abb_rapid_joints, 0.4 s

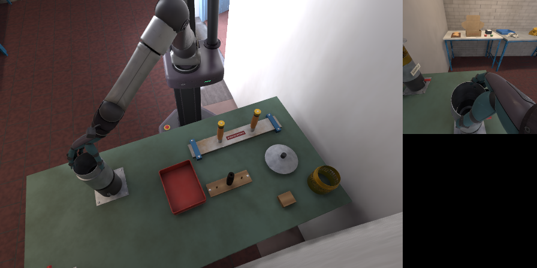R joints 12 39 -36 96 -22 7 103, 530 -428 237, 56 -14 -82, -22 -98 1, 88, tips 15 -6 125, 21 96 125, 3 98 125, -13 100 122, -28 91 108. Torso joints 675. Base. Camera 926 -69 987, -51 8 -86, 18 98 -2
MoveAbsJ [11.6,39.0,-36.4,95.9,-22.4,7.5,103.2], vmax, fine, tool0;
g_MoveTo 88.0;
Set_thumb [15.2,-5.8,124.6];
Set_index [20.7,96.4,124.8];
Set_middle [3.3,97.9,125.5];
Set_ring [-12.7,99.7,121.9];
Set_little [-27.8,91.2,107.9];
Set_torso [674.8];
Set_base [0.0,0.0,0.0];

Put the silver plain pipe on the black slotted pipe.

MoveAbsJ [10.9,40.7,-37.4,96.4,-21.8,5.7,104.0], vmax, fine, tool0;
g_MoveTo 73.2;
Set_thumb [14.2,24.2,127.6];
Set_index [19.5,76.4,125.8];
Set_middle [5.3,84.9,125.5];
Set_ring [-12.2,94.1,122.8];
